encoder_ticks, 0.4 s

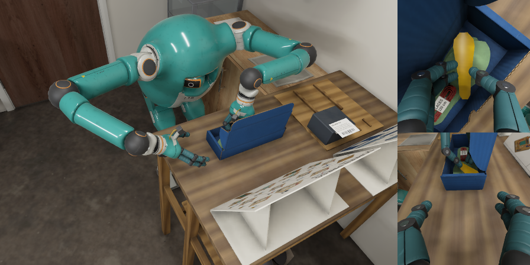R joints 59 102 -30 109 154 -58 14, 466 -224 915, 6 85 -53, 100 -7 0, 116, tips 0 -67 146, 12 66 147, -12 66 147. L joints 128 43 -73 101 95 -82 114, 483 -57 898, 14 -19 -97, -90 -43 -5, 18, tips 0 18 145, 12 -18 146, -12 -17 147. Torso joints 329. Base. Camera 992 -602 1716, -54 40 -74, 53 84 7
2723,3205,1710,3291,3801,1388,2206,116,0,-67,146,12,66,147,-12,66,147,3508,2532,1216,3203,3126,1113,3340,18,0,18,145,12,-18,146,-12,-17,147,329,0,0,2048

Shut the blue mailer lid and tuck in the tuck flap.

2726,3122,1697,3335,3741,1474,2192,116,0,-67,146,12,66,147,-12,66,147,3509,2533,1217,3203,3128,1112,3340,39,0,28,145,12,-27,146,-12,-28,146,329,0,0,2048
